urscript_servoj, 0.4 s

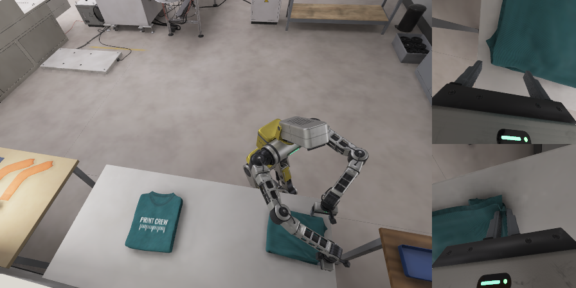R joints 86 21 -100 47 -88 78 -19, 605 -218 26, 4 -4 -100, 71 -71 6, 13. L joints 96 4 -101 84 -88 78 34, 441 -53 88, 9 -2 -100, -70 -71 -5, 90. Torso joints 361. Base. Camera 493 -719 1391, -52 28 -81, 55 83 -6
servoj([1.4944, 0.3696, -1.7476, 0.8130, -1.5367, 1.3606, -0.3317]) # right
rq_move(225) # right
servoj([1.6777, 0.0744, -1.7627, 1.4654, -1.5283, 1.3674, 0.6018]) # left
rq_move(46) # left
set_torso([0.361])
set_base([0.000, 0.000, 0.0000])

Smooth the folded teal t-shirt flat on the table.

servoj([1.4947, 0.3695, -1.7476, 0.8130, -1.5374, 1.3607, -0.3308]) # right
rq_move(226) # right
set_base([0.000, 0.000, -0.0002])
